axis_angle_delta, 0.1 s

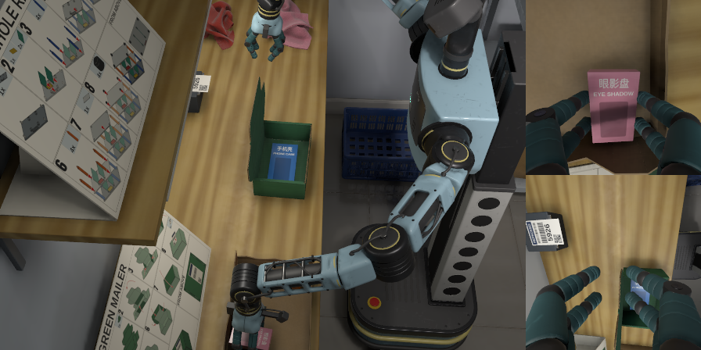R 528 -219 1070, 13 -1 -99, -99 4 -13, 30, tips 19 -23 131, 19 23 131, -19 23 131, -19 -23 131. L 503 534 840, 1 9 -100, 13 99 9, 51, tips 19 34 131, 19 -33 131, -19 -34 131, -19 34 131. Base. Camera 372 1148 2235, 8 -62 -78, -100 -9 -3

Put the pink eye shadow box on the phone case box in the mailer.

right position: -0.1 0.0 0.0; gripper: 2.9; thumb: 0.0 0.0 0.0; index: 0.0 0.0 0.0; middle: 0.0 0.0 0.0; ring: 0.0 0.0 0.0
left position: 0.1 0.0 4.7; gripper: 3.6; thumb: 0.0 -0.4 -0.1; index: 0.0 0.6 -0.1; middle: 0.0 0.7 -0.1; ring: 0.0 -0.7 -0.1
